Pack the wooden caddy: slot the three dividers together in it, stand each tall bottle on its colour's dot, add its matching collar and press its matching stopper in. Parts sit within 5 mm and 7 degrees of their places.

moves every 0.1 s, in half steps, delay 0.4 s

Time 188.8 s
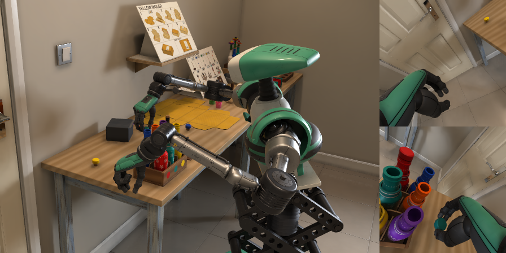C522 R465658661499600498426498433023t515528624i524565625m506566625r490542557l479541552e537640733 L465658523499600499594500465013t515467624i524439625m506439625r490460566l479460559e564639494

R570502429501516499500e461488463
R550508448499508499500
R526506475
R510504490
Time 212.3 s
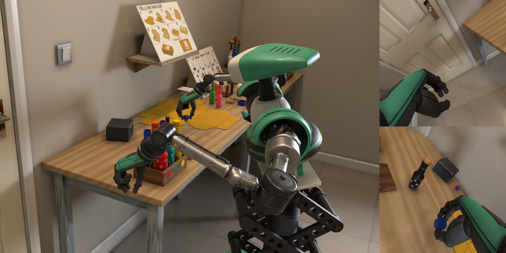C522 R504678747498600500401498489023t515528624i524566625m506565625r490540559l479540553e611620740 L465658523499600499594500465013t515467624i524439625m506439625r490460566l479460559e564639494

R459440372500494500500
R458440371500492500500
R458444368497492500500i499492498r500501499
R458448365497492500500
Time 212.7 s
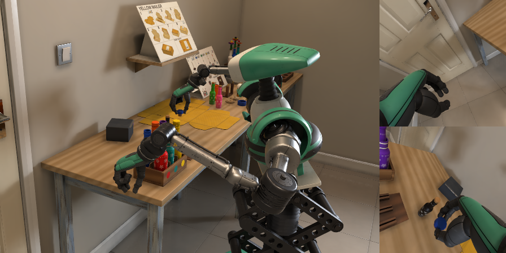C522 R496664722499600500401499485023t515528624i524566625m506565625r490541557l478541552e602620744 L465658523499600499594500465013t515467624i524439625m506439625r490460566l479460559e564639494

R457450366500492500500
R455452365500492500500e324550471
R457456361500492500500e325534447
R458460359500494500500e338512426
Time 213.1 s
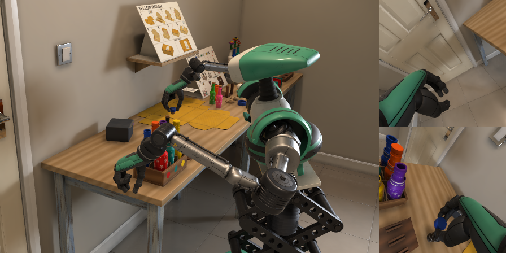C522 R488653695500600499402500480023t515528624i524566625m506565625r490542556l478542551e579627748 L465658523499600499594500465013t515467624i524439625m506439625r490460566l479460559e564639494

R458464359500494500500
R460470358
R459484361499496501500
R461498368
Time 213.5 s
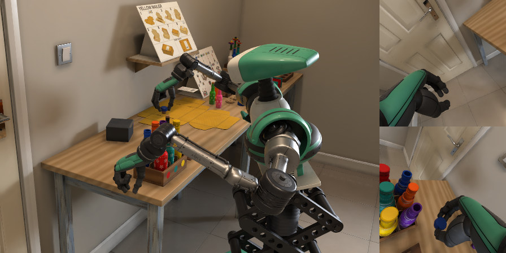C522 R479644668501600499403500475023t515528624i524566625m506565625r490542556l478542551e544634738 L465658523499600499594500465013t515467624i524439625m506439625r490460566l479460559e564639494

R468514395
R480530430500498503500
R492532466e489506483
R497520489
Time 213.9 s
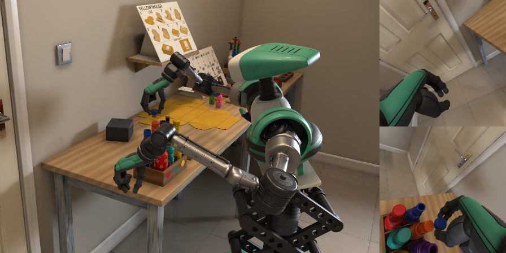C522 R471640640501600498404501473023t515528624i524566625m506565625r490542556l478542551e521632718 L465658523499600499594500465013t515467624i524439625m506439625r490460566l479460559e564639494

hold
R500498500
hold
hold
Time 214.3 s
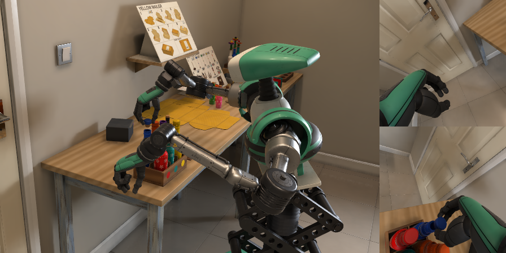C522 R468646631501600498404500472023t515528624i524566625m506565625r490542556l478542551e517633711 L465658523499600500594500465013t515467624i524439625m506439625r490460566l479460559e564639494

R501508501499500499500
R501516501
R501522501497500500500
R500522500
R499522501
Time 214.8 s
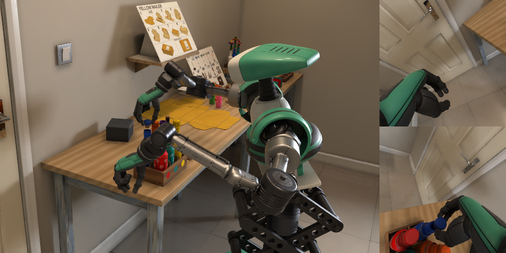C522 R468645631500600498404500472023t515528624i524566625m506565625r490542556l478542551e517633711 L465658523499600500594500465013t515467624i524439625m506439625r490460566l479460559e564639494

R500518500
R501512501
hold
hold
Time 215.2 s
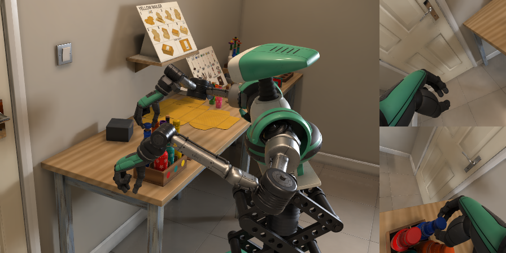C522 R468650631501600497404500472023t515528624i524566625m506565625r490542556l478542551e518636713 L465658523499600500594500465013t515467624i524439625m506439625r490460566l479460559e564639494

hold
Rt502513497m500494499r499501500
R500500500t501507498i499496499m500497499
R500498500t500499500i500501500m500500499r500499500
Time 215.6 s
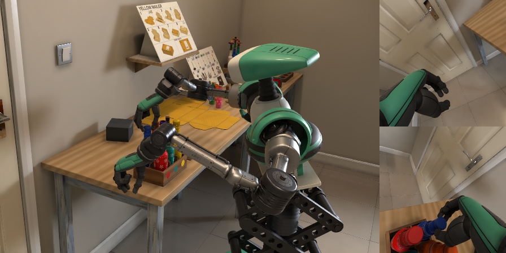C522 R468652631500600497404500472024t515527624i524566625m506565625r490543556l478542551e518637713 L465658523499600500594500465013t515467624i524439625m506439625r490460566l479460559e564639494

Rm500501500r501499500
Rt500499500i500502500m500502500
Rt500499500i500502500m500502500
R500494500t500497500i500504500m500504500
R500478506t500491500i500508500m500509500r500498502l500500502
R496460515i500508500m500509500r499499506l501498505
R488460545500502500500l500499503
R481472578501504499500r500500504l501498505
